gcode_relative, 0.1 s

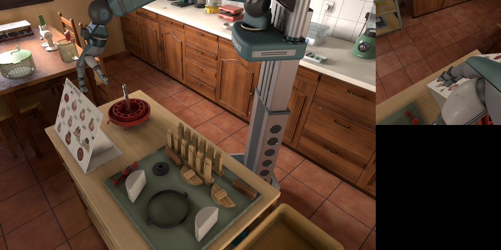R 714 386 1268, -22 48 -85, 84 -35 -41, 96, tips 15 -12 123, 21 106 124, 4 106 125. Base. Camera 429 1184 1715, -4 -78 -63, -100 6 -2

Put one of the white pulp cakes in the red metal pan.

G91 G1 X-17.0 Y24.7 Z-7.7 A-0.2 B-1.3 C4.8 S96.0
